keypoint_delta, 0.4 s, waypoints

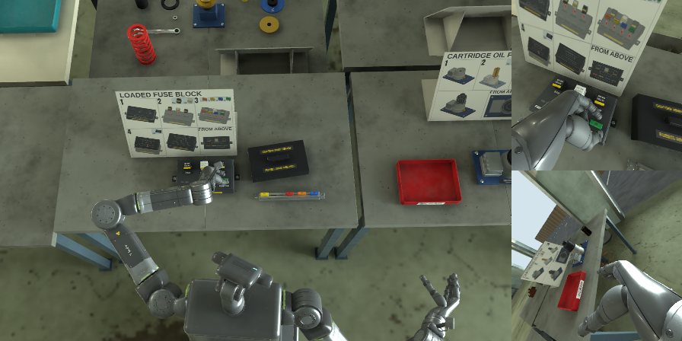R 561 1596 205, -14 24 96, 95 30 7, 96, tips 15 -12 123, 21 106 124, 4 106 125, -13 107 122, -28 104 102. L -146 1692 584, 59 79 14, 61 -32 -72, 8, tips 8 -31 123, 19 -63 125, 6 -44 66, -10 -42 57, -22 -40 53. Base. Camera 1783, -2 94 34, 100 2 0

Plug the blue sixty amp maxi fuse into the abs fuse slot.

R500500500r500500500 L659481480490509470501502492t506504501i496496500m500500507r500502508l500500506 B500500500
